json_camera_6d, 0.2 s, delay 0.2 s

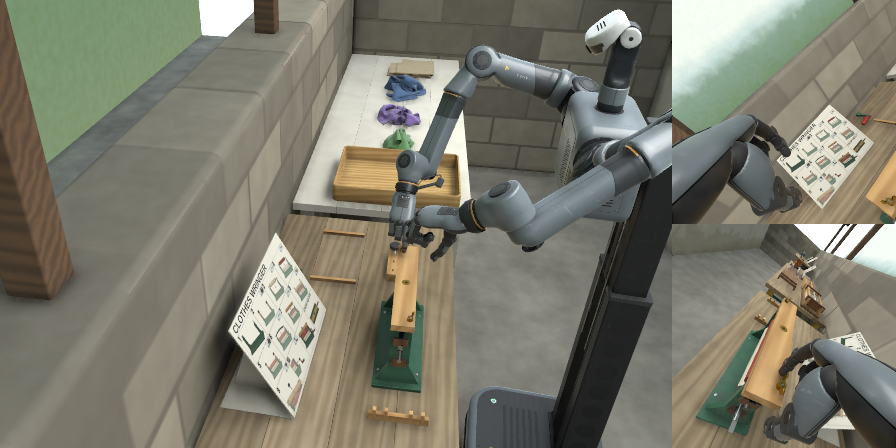R 195 47 1773, -2 86 51, -31 48 -82, 36, tips 16 11 123, 27 84 125, 6 44 75, -13 40 67. L 179 48 1272, -27 74 62, 85 49 -21, 26, tips 16 -18 124, 26 -75 125, 6 -44 75, -13 -40 67. Base. Camera 1225, 2 -85 -53
{"right": {"position": [0.195, 0.047, 1.773], "rotation": [0.951, 0.179, -0.251, -0.307, 0.483, -0.820], "gripper": 0.036, "thumb": [0.016, 0.011, 0.123], "index": [0.027, 0.084, 0.125], "middle": [0.006, 0.044, 0.075], "ring": [-0.013, 0.040, 0.067]}, "left": {"position": [0.179, 0.048, 1.272], "rotation": [0.456, -0.465, 0.759, 0.846, 0.490, -0.209], "gripper": 0.026, "thumb": [0.016, -0.018, 0.124], "index": [0.026, -0.075, 0.125], "middle": [0.006, -0.044, 0.075], "ring": [-0.013, -0.040, 0.067]}, "base": [0.000, 0.000, 0.000]}

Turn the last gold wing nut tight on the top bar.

{"right": {"position": [0.184, 0.047, 1.774], "rotation": [0.950, 0.181, -0.253, -0.310, 0.483, -0.819], "gripper": 0.036, "thumb": [0.016, 0.012, 0.123], "index": [0.027, 0.083, 0.125], "middle": [0.006, 0.044, 0.075], "ring": [-0.013, 0.040, 0.067]}, "left": {"position": [0.179, 0.049, 1.271], "rotation": [0.456, -0.465, 0.759, 0.847, 0.490, -0.209], "gripper": 0.025, "thumb": [0.016, -0.018, 0.124], "index": [0.026, -0.075, 0.124], "middle": [0.006, -0.044, 0.075], "ring": [-0.013, -0.040, 0.067]}, "base": [0.000, 0.000, -0.001]}
